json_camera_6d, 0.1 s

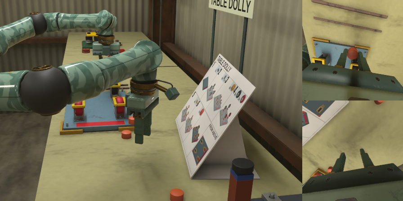R -22 92 958, -2 94 33, -34 30 -89, 45. L -190 -125 1534, -3 94 33, 99 -2 14, 31. Base. Camera 495, 2 -94 -33
{"right": {"position": [-0.022, 0.092, 0.958], "rotation": [0.941, 0.132, -0.313, -0.339, 0.304, -0.890], "gripper": 0.045}, "left": {"position": [-0.190, -0.125, 1.534], "rotation": [-0.134, -0.327, 0.935, 0.991, -0.019, 0.135], "gripper": 0.031}, "base": [0.000, 0.000, 0.000]}

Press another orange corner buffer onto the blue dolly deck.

{"right": {"position": [0.000, 0.112, 0.921], "rotation": [0.940, 0.132, -0.314, -0.340, 0.303, -0.890], "gripper": 0.045}, "left": {"position": [-0.150, -0.111, 1.532], "rotation": [-0.012, -0.326, 0.945, 1.000, 0.014, 0.018], "gripper": 0.000}, "base": [0.000, 0.000, 0.000]}
